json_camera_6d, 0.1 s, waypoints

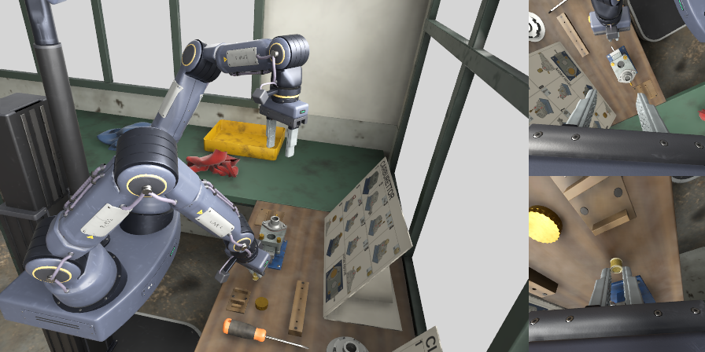R -22 261 1005, 19 60 78, -84 -31 45, 15. L 38 -71 888, -6 86 50, -69 -40 60, 54. Base. Camera 757, 5 -86 -50
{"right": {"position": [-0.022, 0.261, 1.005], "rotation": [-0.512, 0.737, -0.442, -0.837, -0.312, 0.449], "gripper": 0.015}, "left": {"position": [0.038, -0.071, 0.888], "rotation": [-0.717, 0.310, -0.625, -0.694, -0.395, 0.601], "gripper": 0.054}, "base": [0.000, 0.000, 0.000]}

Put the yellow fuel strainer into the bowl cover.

{"right": {"position": [-0.022, 0.256, 1.002], "rotation": [-0.518, 0.733, -0.441, -0.833, -0.314, 0.457], "gripper": 0.000}, "left": {"position": [0.039, -0.071, 0.898], "rotation": [-0.764, 0.289, -0.577, -0.643, -0.414, 0.645], "gripper": 0.054}, "base": [0.000, 0.001, 0.000]}
